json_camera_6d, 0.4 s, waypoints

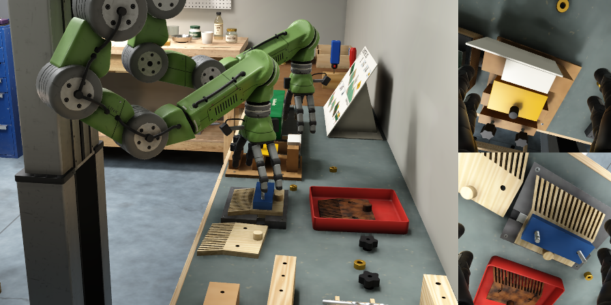R 64 54 1407, -1 94 33, -38 -31 87, 126, tips 18 -83 141, 18 83 141, -18 83 142, -18 -83 142. L 205 -90 1753, -1 95 32, 20 32 -93, 126, tips 18 74 147, 18 -74 147, -18 -74 147, -18 74 147. Base. Camera 620, 1 -95 -32
{"right": {"position": [0.064, 0.054, 1.407], "rotation": [-0.926, 0.119, -0.358, -0.377, -0.310, 0.873], "gripper": 0.126, "thumb": [0.018, -0.083, 0.141], "index": [0.018, 0.083, 0.141], "middle": [-0.018, 0.083, 0.142], "ring": [-0.018, -0.083, 0.142]}, "left": {"position": [0.205, -0.090, 1.753], "rotation": [0.979, -0.056, 0.194, 0.201, 0.317, -0.927], "gripper": 0.126, "thumb": [0.018, 0.074, 0.147], "index": [0.018, -0.074, 0.147], "middle": [-0.018, -0.074, 0.147], "ring": [-0.018, 0.074, 0.147]}, "base": [0.000, 0.000, 0.000]}

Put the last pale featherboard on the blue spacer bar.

{"right": {"position": [0.024, 0.092, 1.324], "rotation": [-0.450, 0.284, -0.846, -0.893, -0.155, 0.423], "gripper": 0.126, "thumb": [0.018, -0.082, 0.142], "index": [0.018, 0.083, 0.141], "middle": [-0.018, 0.082, 0.141], "ring": [-0.018, -0.083, 0.142]}, "left": {"position": [0.205, -0.090, 1.753], "rotation": [0.979, -0.057, 0.193, 0.201, 0.318, -0.926], "gripper": 0.126, "thumb": [0.018, 0.074, 0.147], "index": [0.018, -0.074, 0.147], "middle": [-0.018, -0.074, 0.147], "ring": [-0.018, 0.074, 0.147]}, "base": [0.000, 0.000, 0.000]}
